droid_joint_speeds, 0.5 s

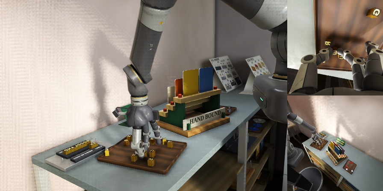R joints -37 55 -46 116 51 45 32, 529 -21 920, -1 -3 -100, -9 -100 3, 10, tips 0 -18 175, 30 99 175, 0 15 178, -30 95 176. Torso joints 900. Base. Camera 293 763 1297, 27 -94 -21, -96 -26 -5

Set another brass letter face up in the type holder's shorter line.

[0.01, 0.02, 0.02, 0.00, 0.03, -0.02, 0.00, 1.00, 0.000, 0.000, 0.000, 0.000, -0.006, 0.003, 0.000, 0.000, 0.000, 0.000, 0.000, 0.000, 0.000, 0.000, 0.000, 0.000]
